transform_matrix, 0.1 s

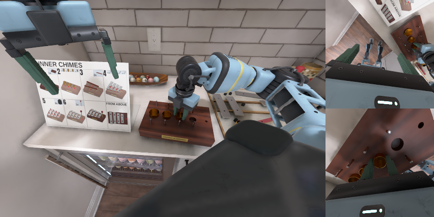R 407 -274 76, 0 1 -100, -94 -33 0, 34. L 433 -6 318, 0 0 -100, 0 -100 0, 110. Base. Camera 166 -41 440, 61 -36 -71, -51 -86 0
right matrix: 0.334 -0.942 0.000 0.407 -0.942 -0.334 0.008 -0.274 -0.008 -0.002 -1.000 0.076; gripper: 0.034
left matrix: 1.000 0.002 0.001 0.433 0.002 -1.000 -0.001 -0.006 0.001 0.001 -1.000 0.318; gripper: 0.110
base: 0.000 0.000 0.000

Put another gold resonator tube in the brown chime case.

right matrix: 0.334 -0.943 0.001 0.407 -0.942 -0.334 0.008 -0.274 -0.008 -0.004 -1.000 0.070; gripper: 0.030
left matrix: 1.000 0.002 0.001 0.432 0.002 -1.000 -0.001 -0.005 0.001 0.001 -1.000 0.318
